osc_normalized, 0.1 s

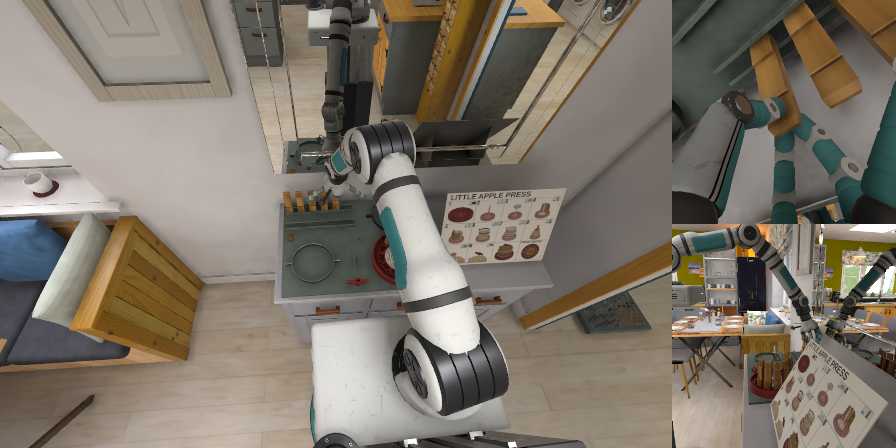R 759 112 133, 37 -1 -93, 93 -2 37, 9, tips 0 -11 146, 111 -36 131, 6 11 147, -8 12 146, -112 -36 130. Base. Camera 15 181 1017, 55 -5 -83, -9 -100 0

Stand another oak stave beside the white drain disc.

[0.000, 0.000, 0.000, 0.000, 0.000, 0.000, 0.87, 0.000, 0.017, -0.021, -0.009, 0.003, 0.007, -0.011, -0.017, -0.020, 0.013, -0.016, -0.018, 0.010, 0.003, 0.010, 0.000, 0.000, 0.000]
